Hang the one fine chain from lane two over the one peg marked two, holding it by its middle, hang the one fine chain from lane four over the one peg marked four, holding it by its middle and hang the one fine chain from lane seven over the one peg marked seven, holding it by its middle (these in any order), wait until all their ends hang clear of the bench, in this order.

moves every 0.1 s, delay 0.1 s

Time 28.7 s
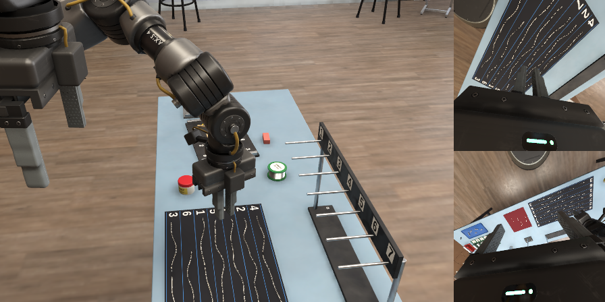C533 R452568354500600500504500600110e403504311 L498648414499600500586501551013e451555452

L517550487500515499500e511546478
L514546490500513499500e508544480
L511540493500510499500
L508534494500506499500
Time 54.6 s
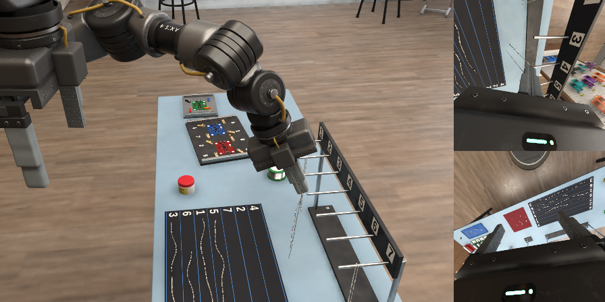C533 R452568354500600500504500600110e403504311 L535627411542591497591458495000e453560445

L520501503
L518500503
L514499501500500500510
L508498500500500499509
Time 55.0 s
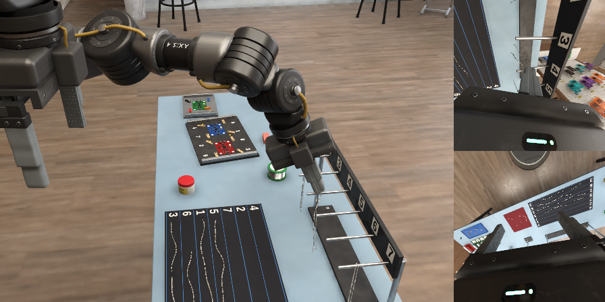C533 R452568354500600500504500600110e403504311 L542628413542591497591458495000e453566432

hold
hold
hold
hold
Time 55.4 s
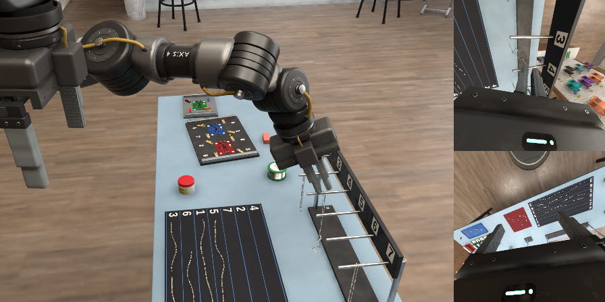C533 R452568354500600500504500600110e403504311 L544627413542591497590458495008e453569427

hold
hold
L491499499
L481497498500500501500
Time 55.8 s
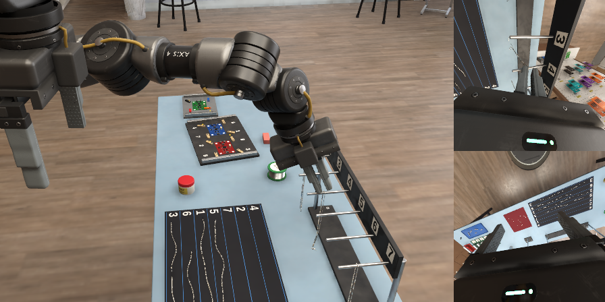C533 R452568354500600500504500600110e403504311 L544628412542591497590457495008e453569428

L470490497
L461487496500500500540
L457484495500500499540e492473546
L456485494500500500540e489470532
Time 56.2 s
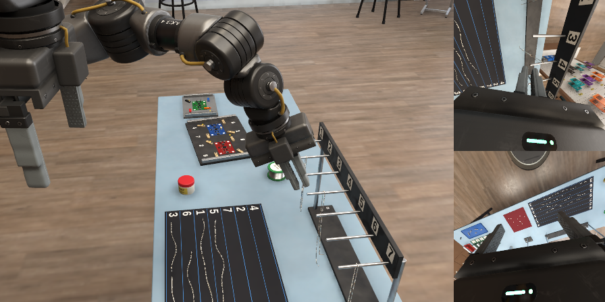C533 R452568354500600500504500600110e403504311 L531624411543590498590457495008e453561446

L461488495500500501540e488471520
L470490497500500502532e490477512
L479493498e492483506
L487495499e494487503
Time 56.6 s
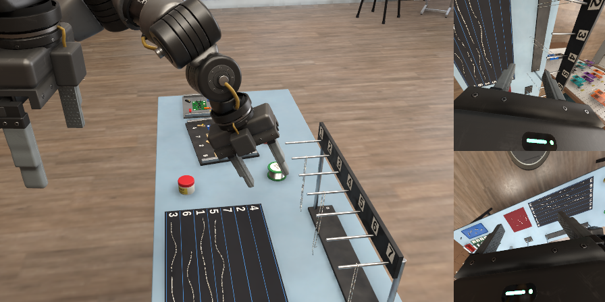C533 R452568354500600500504500600110e403505311 L516618409543590498590457495060e448550457

L493499500
hold
hold
hold
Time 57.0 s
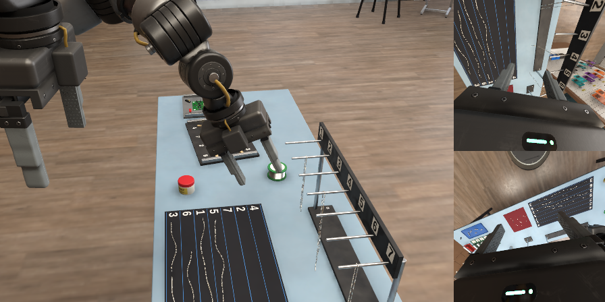C533 R452568354500600500504500600110e403504311 L514617409542591498590458495060e447547458

hold
hold
hold
hold
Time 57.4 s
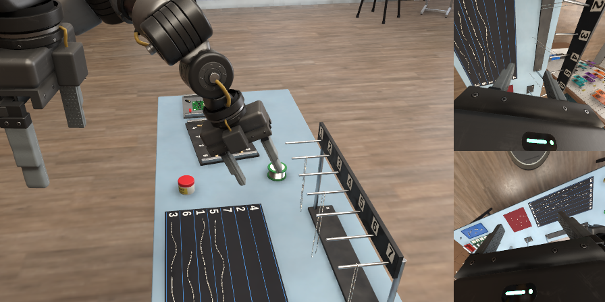C533 R452568354500600500504500600110e403504311 L514617409542591498591458495060e447547458

hold
hold
hold
hold
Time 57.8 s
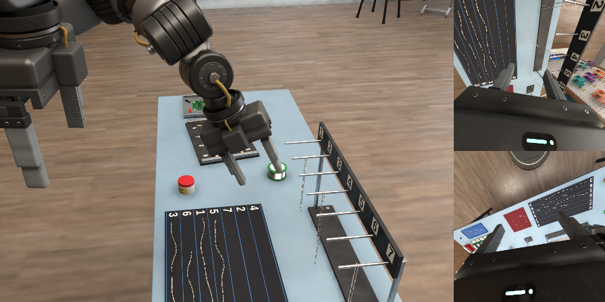C533 R452568354500600500504500600110e403504311 L514617409542591498591458495060e447547457

hold
hold
hold
hold
